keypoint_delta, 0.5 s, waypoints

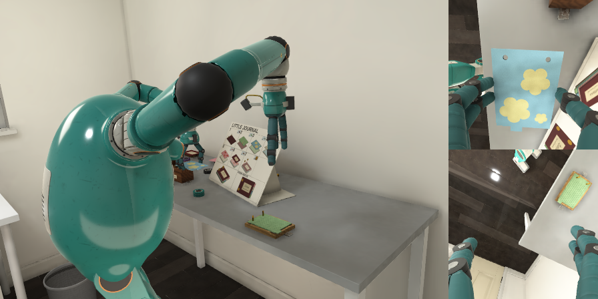R 115 214 825, 0 100 0, 28 -1 96, 126, tips 0 -75 146, 12 74 147, -12 74 147. L -168 406 1422, -4 100 -2, 74 5 67, 83, tips 0 52 145, 12 -48 147, -12 -47 147. Base. Camera 539, -1 24 97, 100 6 0

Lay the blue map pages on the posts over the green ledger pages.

R500500500500500500500500500i500500500m500500500 L629524347490500489513502509t500496500i500504500m500504500 B500500500
